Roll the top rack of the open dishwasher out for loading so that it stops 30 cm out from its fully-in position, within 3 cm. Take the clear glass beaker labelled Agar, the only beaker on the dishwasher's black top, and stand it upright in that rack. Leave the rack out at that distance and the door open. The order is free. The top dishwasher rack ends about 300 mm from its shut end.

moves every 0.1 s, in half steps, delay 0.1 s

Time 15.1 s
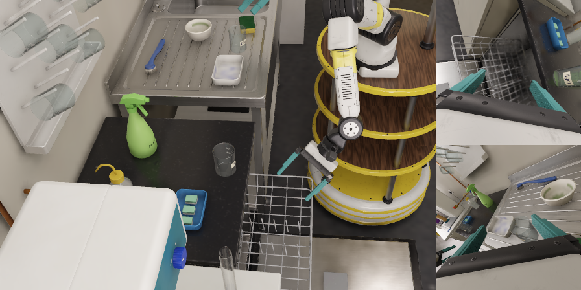C546 R504761682428543445459538583110e603659722 L531811499435572475431458559110e575692565

L445414535472512488500
L441420539472512488500
L436428546472510490500
L431438551474510490500
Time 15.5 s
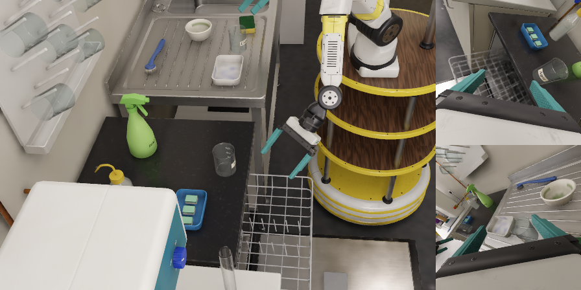C546 R504761682428543445459538583110e603659722 L519792507439571465434478572110e575678582

L426450556474510490500
L424462560476510492500
L425476564483508493500
L432484559489504496500
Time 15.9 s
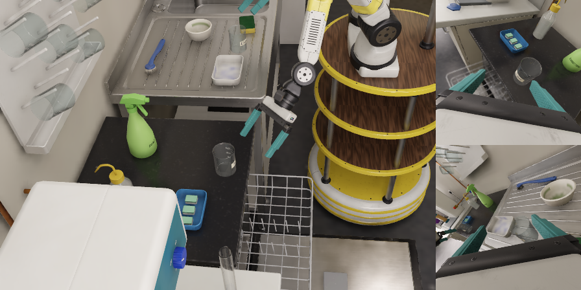C546 R504761682428543445459538583110e603659722 L502783520441568457439496579110e574671598

L447492547
L466498531498500500500
L484500517
hold
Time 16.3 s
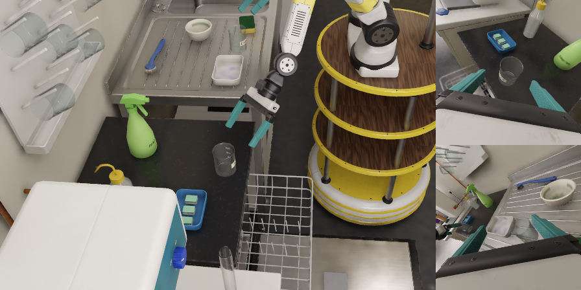C546 R504761682428543445459538583110e604659722 L492782529441567455440500580110e568672608

hold
L500500500
L491510491
L477524481
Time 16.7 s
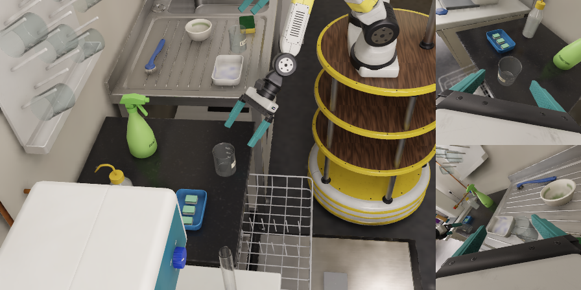C546 R504761682428543445459538583110e604659722 L491783529441567455439500580110e567672608

L463542469
L450554463
L452556463
L459548468
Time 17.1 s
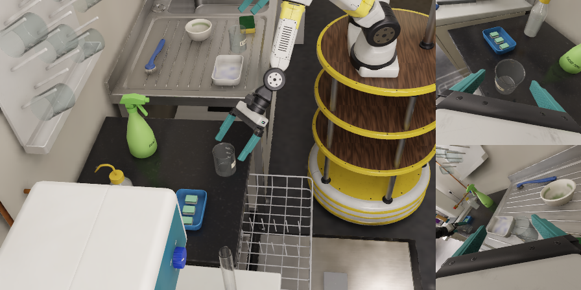C546 R504761682428543445459538583110e604659722 L481793522441568455439500580110e557681603

L468534475
L477524483
L491510491
hold
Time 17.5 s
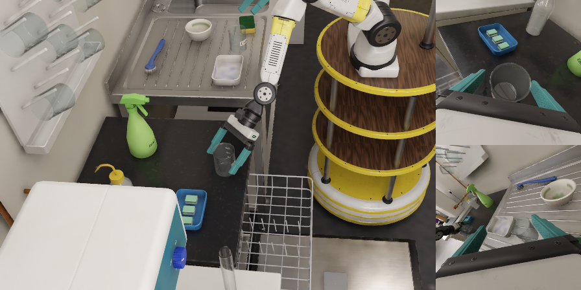C546 R504761682428543445459538583110e604659722 L475801516441568455440500580110e550691598

L502496502
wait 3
L502498502500500500460
L502498502500500500460
L502496502500500500460
hold
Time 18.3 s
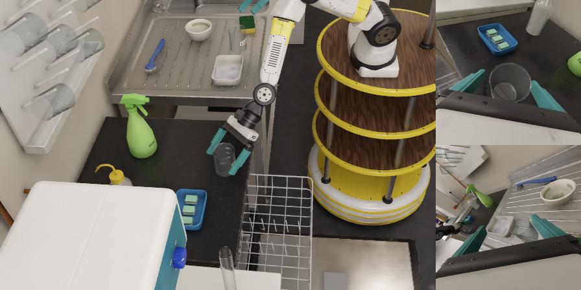C546 R504761682428543445459538583110e604659722 L474801516441567455439500580110e549692598

hold
L502498500500500500460
L502498500498500500460
L502498502498500502490
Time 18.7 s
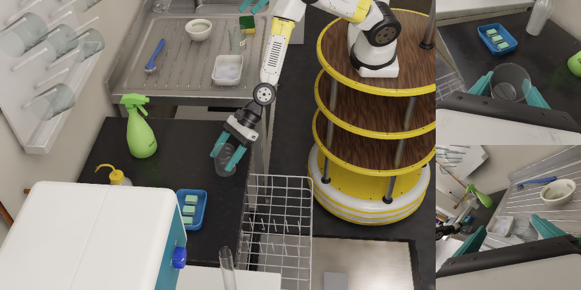C546 R504761682428543445459538583110e604659722 L474800516441568455440500580071e550692598

L503498504500500500490
L502498502500500500490
L504488499
L508468501
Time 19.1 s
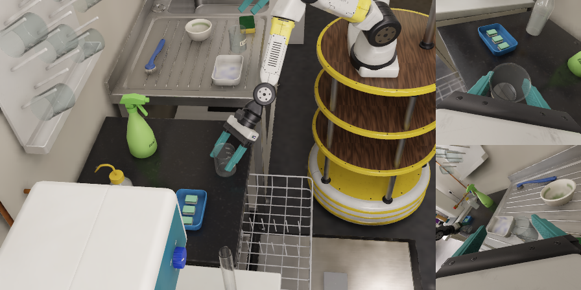C546 R504761682428543445459538583110e604659722 L475800516441567455439500580070e549692598

L521446505
L542428512500502500500
L566434520500508500500
L585458529502516500500
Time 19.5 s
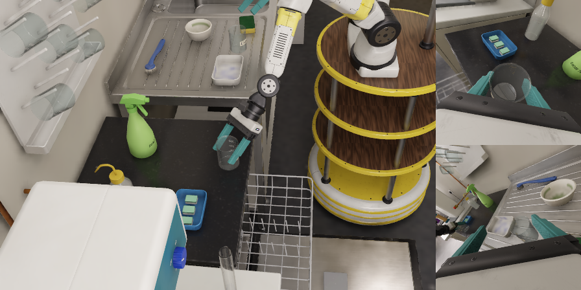C546 R504761682428543445459538583110e604659722 L479790517441567455440500580070e557683599

L597482536502520500500
L601496541500520500500
L599512541500520500500
L597530540500520500500
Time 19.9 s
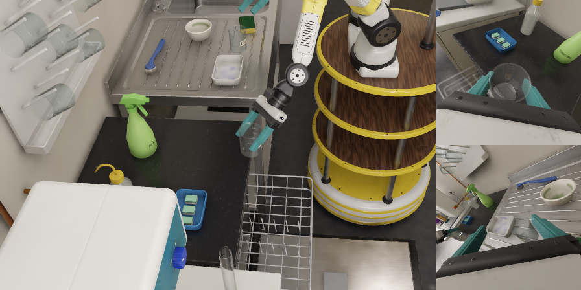C546 R504761682428543445459538583110e604659722 L499785524435567463451500587070e572672598

L589550537500520500500
L574570533502522500500
L553586526502520500500
L533598519500514500500
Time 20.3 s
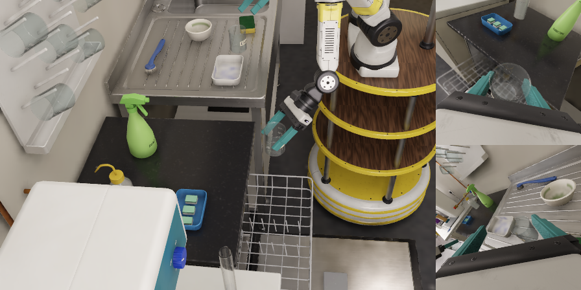C546 R504761682428543445459538583110e603659722 L518795532430567474464500593070e573674593

L518604511500508500500
L505606505500504500500
L496606503
L494606503
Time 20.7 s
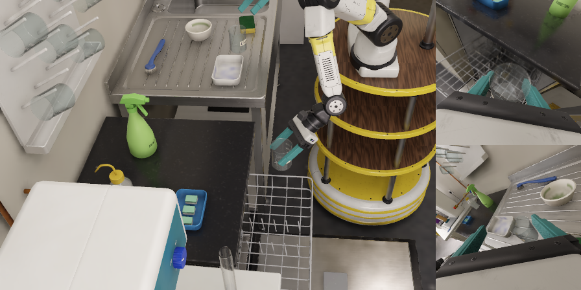C546 R504761682428543445459538583110e603659722 L522818534429567479472499596070e558692582

L496604503
L498604502
L496604503
L498604502
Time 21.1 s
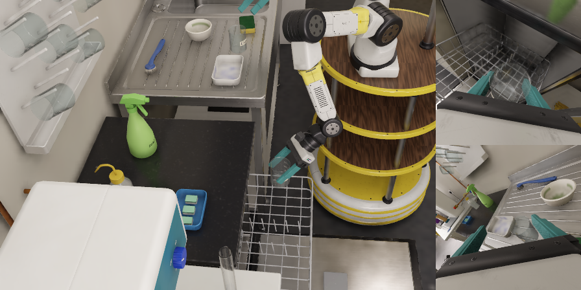C546 R504761682428543445459538583110e604659722 L520843535429567480472499596070e548716574

L500602502e476606490
L500598502
L500584502
L502560502
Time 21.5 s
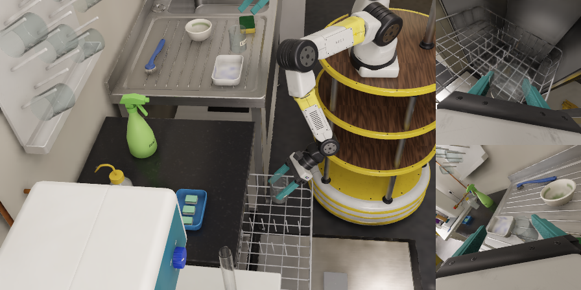C546 R504761682428543445459538583110e604659722 L520866535429567480472499596070e543739570

L502532502
L502510502
hold
hold
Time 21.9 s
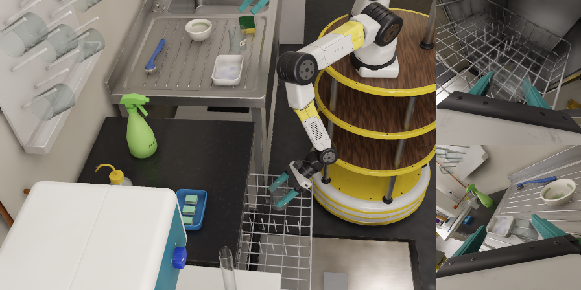C546 R504761682428543445459538583110e604659722 L520875535429567479472500596070e543748569

hold
L500514500
L500532500
L502536502
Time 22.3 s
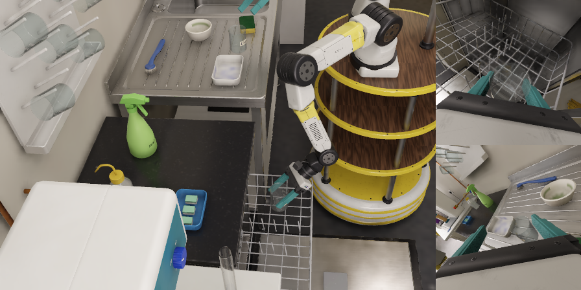C546 R504761682428543445459538583110e604659722 L520878535429567479472500596070e543749569

L502530502
L502524502
L502518500
L502508500
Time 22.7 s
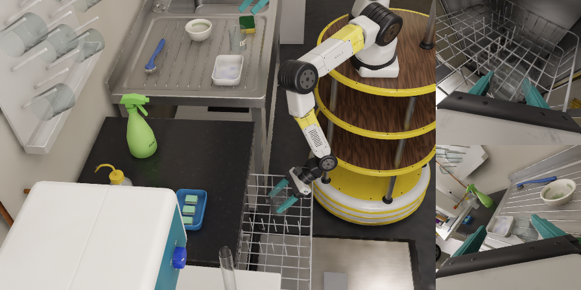C546 R504761682428543445459538583110e604659722 L520885535429567479472500596070e544756568

hold
hold
L502500502500500500540
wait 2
L502500502
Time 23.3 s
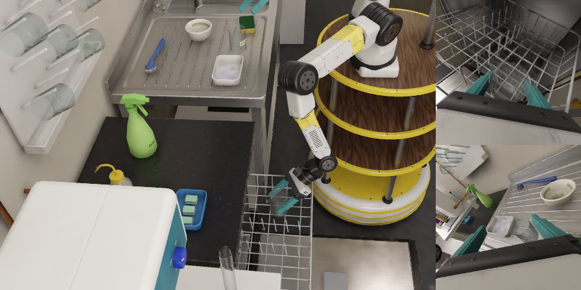C546 R504761682428543445459538583110e604659722 L520885535429567479472500596086e544757568

hold
hold
L505488503
L511474504
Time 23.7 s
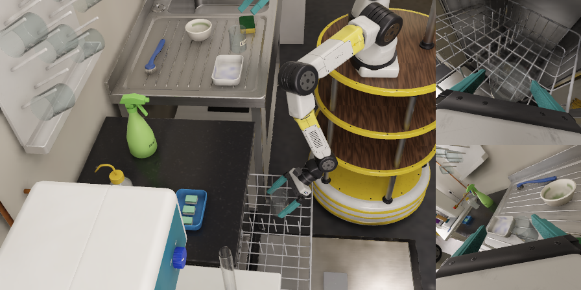C546 R504761682428543445459538583110e604659722 L520885535429567479472500596110e544758568

L517456505e493464507
L523436507
L528424510
L532414511
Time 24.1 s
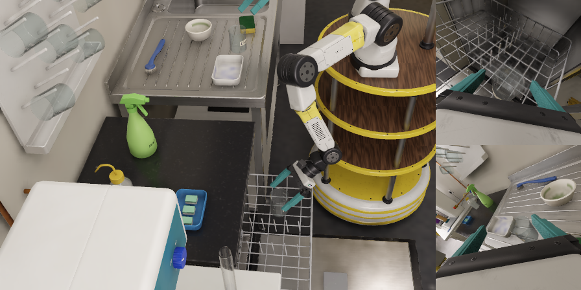C546 R504761682428543445459538583110e604659722 L524874536429567479472500596110e543750568

L534410511
L532414511
L528430508e507438509
L519448505
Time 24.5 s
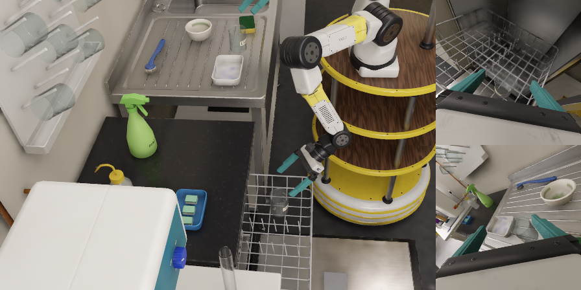C546 R504761682428543445459538583110e604659722 L531856538429567479471500596110e546732569

L511470504
L505486503
L502496502
hold
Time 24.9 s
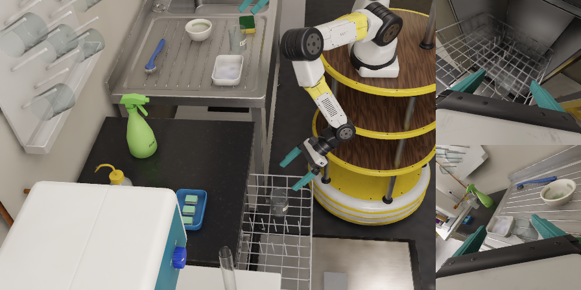C546 R504761682428543445459538583110e603659722 L533850539429567479472500596110e547726570

hold
hold
hold
hold
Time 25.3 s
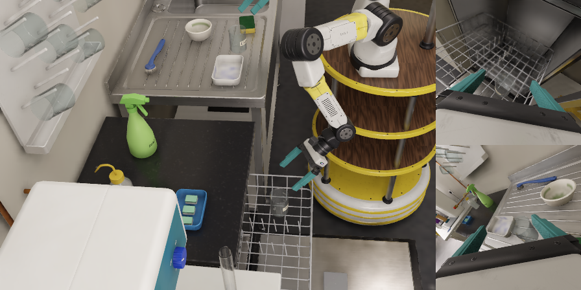C546 R504761682428543445459538583110e603659722 L533850539429567479472500596110e547726570

hold
hold
hold
hold
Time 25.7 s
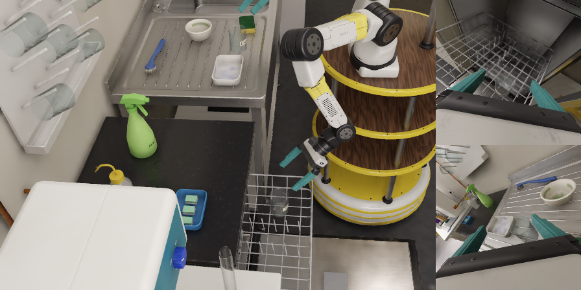C546 R504761682428543445459538583110e604659722 L533850539429567479472500596110e547726569

done
